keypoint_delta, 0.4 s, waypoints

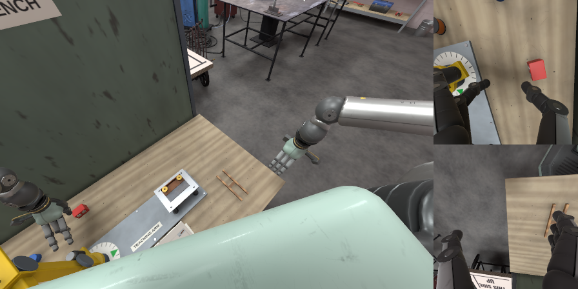R 313 619 355, 3 99 17, -69 14 -70, 126, tips 0 -86 138, 23 85 140, 0 85 140, -23 84 140. L -622 726 108, -4 98 -18, -47 14 87, 56, tips 0 38 145, 23 -103 129, 0 -36 147, -23 -102 129. Base. Camera 835, 0 83 56, 100 0 0

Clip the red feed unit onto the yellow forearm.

R501500500499501501499501501t500500500i500500500m500500500r500501500 L484562580418470446469490475t500501500i500500500m500500500r500500500 B500500500
